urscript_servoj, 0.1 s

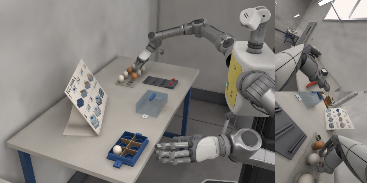R joints 53 86 -71 69 145 -44 -106, 633 -635 70, 41 -17 -90, 41 91 2, 30, tips 13 19 134, 16 83 135, 7 47 80, -11 44 71. L joints -47 60 44 135 14 -25 130, 430 577 374, 89 -37 -26, -44 -86 -27, 104, tips 9 10 133, 25 -112 135, 7 -113 135, -11 -113 131. Torso joints 742. Base. Camera 460 1280 936, 8 -87 -48, -100 -10 1
servoj([0.9185, 1.4963, -1.2370, 1.2079, 2.5287, -0.7669, -1.8421]) # right
rq_move(182) # right
set_thumb([0.013, 0.019, 0.134]) # right
set_index([0.016, 0.083, 0.135]) # right
set_middle([0.007, 0.047, 0.080]) # right
set_ring([-0.011, 0.044, 0.071]) # right
servoj([-0.8276, 1.0453, 0.7727, 2.3482, 0.2362, -0.4421, 2.2656]) # left
rq_move(0) # left
set_thumb([0.009, 0.010, 0.133]) # left
set_index([0.025, -0.112, 0.135]) # left
set_middle([0.007, -0.113, 0.135]) # left
set_ring([-0.011, -0.113, 0.131]) # left
set_torso([0.742])
set_base([0.000, 0.000, 0.0000])

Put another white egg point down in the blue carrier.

servoj([0.8908, 1.4751, -1.2240, 1.1907, 2.5328, -0.7564, -1.8647]) # right
set_thumb([0.013, 0.018, 0.134]) # right
set_base([0.000, 0.000, -0.0002])
